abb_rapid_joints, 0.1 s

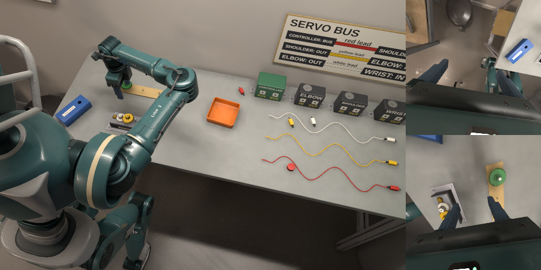R joints 91 20 -97 91 -89 83 -20, 461 -39 98, -1 0 -100, 100 1 -1, 64. L joints 6 112 7 117 115 -92 27, 332 395 268, 0 0 -100, 0 -100 0, 110. Torso joints 324. Base. Camera -179 -498 1031, 48 11 -87, 24 -97 1
T_ROB_R: MoveAbsJ [91.0,19.8,-97.2,91.2,-88.6,83.1,-19.6], vmax, fine, tool0;
T_ROB_R: g_MoveTo 63.9;
T_ROB_L: MoveAbsJ [5.9,111.8,7.3,116.6,115.3,-91.8,27.3], vmax, fine, tool0;
T_ROB_L: g_MoveTo 110.0;
Set_torso [324.1];
Set_base [0.0,0.0,0.0];

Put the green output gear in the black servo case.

T_ROB_R: MoveAbsJ [89.9,12.9,-96.7,76.9,-88.4,83.1,-27.4], vmax, fine, tool0;
